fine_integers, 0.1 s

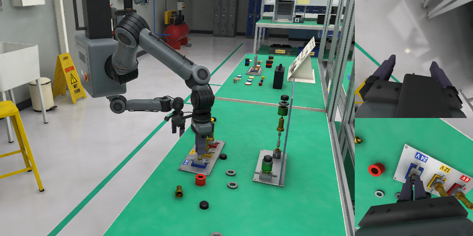R 178 -688 872, -1 0 -100, 20 98 0, 10. L 462 41 564, 0 0 -100, 0 -100 0, 94. Base. Camera -407 -1630 1468, 42 82 -39, 89 -46 0
17797,-68839,87169,-3187,-31196,-45,1041,46167,4069,56446,31413,-2,2,9400,0,0,0

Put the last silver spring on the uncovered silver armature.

17795,-68826,87169,-3192,-31189,-51,2541,46150,4104,56436,31416,-2,0,9400,-1,-2,0
